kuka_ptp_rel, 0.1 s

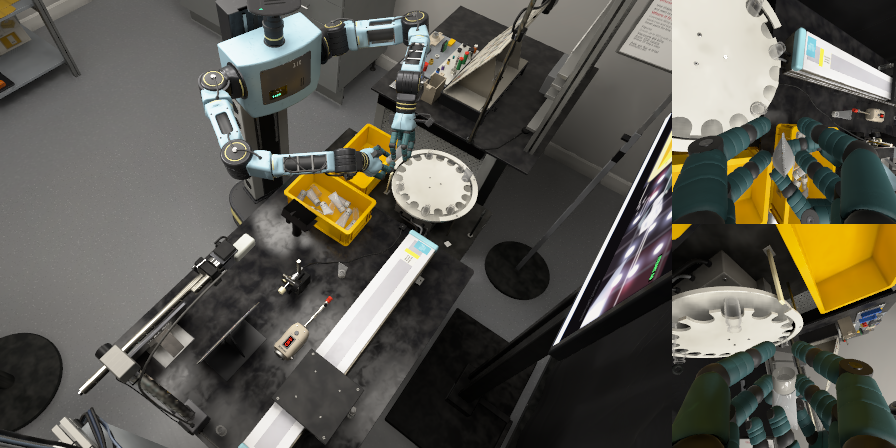R joints 83 21 -80 78 117 -53 -120, 531 102 995, 0 81 -59, -97 15 21, 14, tips 19 -15 131, 19 15 131, -19 16 132, -19 -16 131. L joints 113 53 -101 106 95 -61 172, 555 141 1033, 45 -33 -83, 33 -80 50, 23, tips 19 20 131, 19 -20 131, -19 -20 131, -19 19 131. Torso joints 634. Base. Camera 1145 -636 2110, -39 35 -85, 60 80 5

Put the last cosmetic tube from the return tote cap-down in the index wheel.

R: GRIP(13.6)
L: GRIP(15.3)
L: SET_index({index_x 0.0, index_y 1.2, index_z -0.5})
L: SET_middle({middle_x 0.0, middle_y 1.2, middle_z -0.5})
L: SET_ring({ring_x 0.0, ring_y -1.4, ring_z -1.0})
